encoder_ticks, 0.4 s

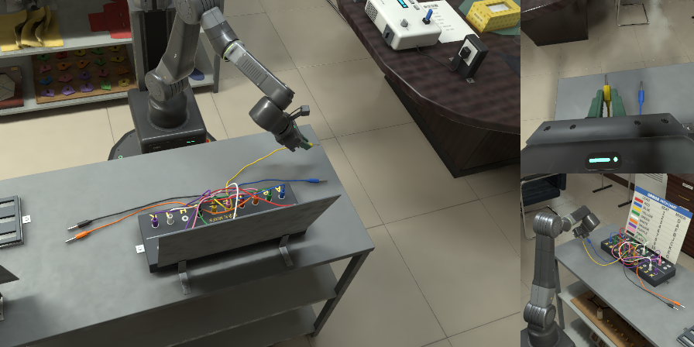R joints -28 27 73 43 61 106, 521 342 93, 3 69 -72, 100 -4 0, 14. Torso joints 227. Base. Camera 1375 -250 1232, -54 29 -79, 33 94 12
1728,2355,2884,2533,2747,3249,14,227,0,0,2048

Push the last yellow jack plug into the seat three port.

1706,2359,2721,2380,2987,3297,0,227,0,0,2048
